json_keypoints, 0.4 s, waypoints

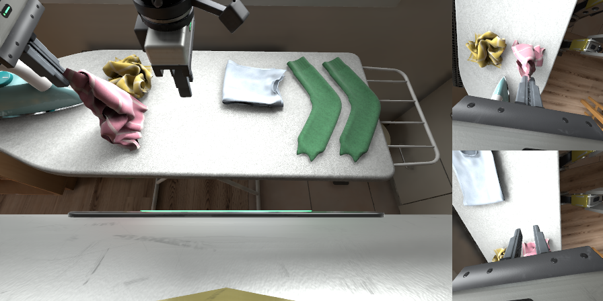R 362 71 1029, 0 -1 -100, -100 0 0, 24. L 352 271 1054, 0 -9 -100, -100 0 0, 2. Base. Head 0 66. Camera 100 0 1326, 41 0 -91, 0 -100 0
{"right": {"points": [362.6, 71.6, 1149.5, 384.0, 70.8, 1029.4, 340.1, 70.7, 1029.6]}, "left": {"points": [351.7, 282.5, 1173.7, 341.1, 271.3, 1054.2, 363.0, 271.4, 1054.3]}, "base": [0.0, 0.0, 0.000], "head": [0.000, 1.150]}

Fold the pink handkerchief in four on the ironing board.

{"right": {"points": [370.0, 113.0, 1120.7, 396.9, 112.2, 1000.6, 341.9, 112.2, 1000.8]}, "left": {"points": [348.7, 325.3, 1159.5, 338.2, 303.3, 1041.5, 359.9, 303.3, 1041.6]}}
